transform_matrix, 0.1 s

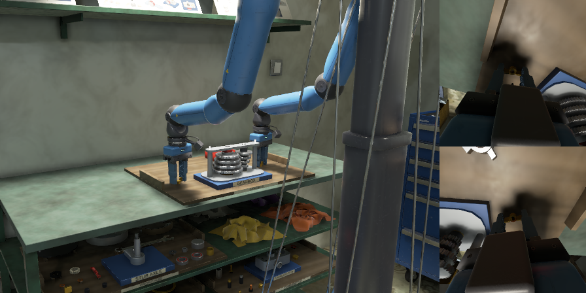R 516 -156 39, 0 0 -100, 26 -96 0, 37. L 497 234 40, 0 0 -100, 26 -96 0, 37. Base. Camera -764 936 483, 80 -56 -22, -57 -82 1
right matrix: 0.965 0.262 0.000 0.516 0.262 -0.965 0.004 -0.156 0.001 -0.004 -1.000 0.039; gripper: 0.037
left matrix: 0.965 0.263 -0.003 0.497 0.263 -0.965 -0.003 0.234 -0.004 0.002 -1.000 0.040; gripper: 0.037
base: 0.000 0.000 0.000

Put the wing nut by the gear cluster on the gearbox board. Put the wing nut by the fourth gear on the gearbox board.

right matrix: 0.965 0.262 0.000 0.517 0.262 -0.965 0.004 -0.156 0.001 -0.004 -1.000 0.030; gripper: 0.000
left matrix: 0.965 0.263 -0.002 0.496 0.263 -0.965 -0.003 0.234 -0.003 0.002 -1.000 0.032; gripper: 0.000
